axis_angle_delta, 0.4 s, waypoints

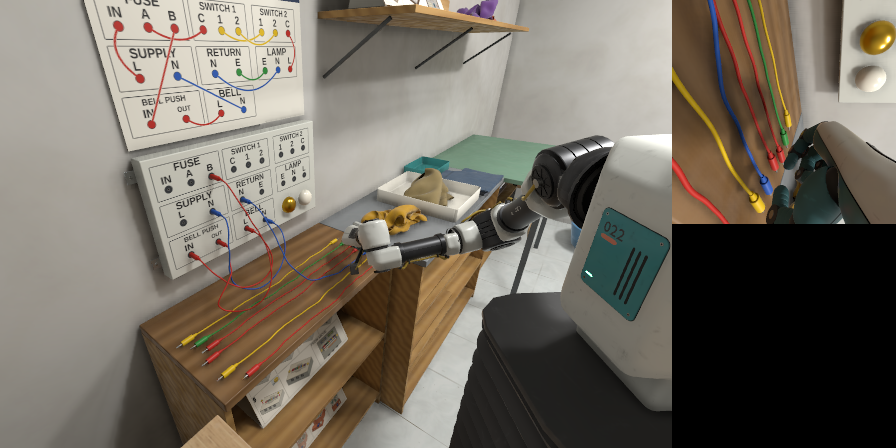R 303 -599 836, -42 -55 -72, 78 -63 3, 10, tips 17 30 106, 18 65 108, 6 43 74, -10 40 66, -21 39 60. Base. Camera 423 307 1404, -4 -88 -47, -100 4 0

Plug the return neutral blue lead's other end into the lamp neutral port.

position: 0.0 0.0 0.0; rotation: 0.05 -0.82 -0.57 0.9; thumb: 0.0 0.0 0.0; index: 0.0 0.0 0.0; middle: 0.0 0.0 0.0; ring: 0.0 -0.1 -0.1; little: 0.0 0.0 0.0
base: 0.0 0.0 0.0
